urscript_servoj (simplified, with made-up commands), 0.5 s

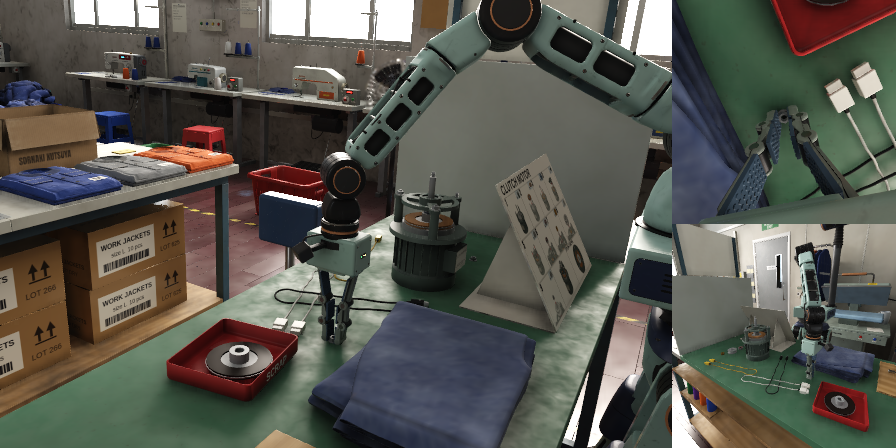R joints -17 58 15 86 -21 38 -48, 526 253 22, 0 0 -100, 100 0 0, 12. Torso joints 440. Base. Camera 64 1067 520, 48 -82 -31, -86 -51 5
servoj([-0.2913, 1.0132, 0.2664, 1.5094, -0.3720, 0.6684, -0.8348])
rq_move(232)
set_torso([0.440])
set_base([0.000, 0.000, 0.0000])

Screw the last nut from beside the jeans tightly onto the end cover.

servoj([-0.2753, 0.9457, 0.2852, 1.5325, -0.3586, 0.7142, -0.8455])
rq_move(255)
set_base([0.000, 0.000, 0.0001])
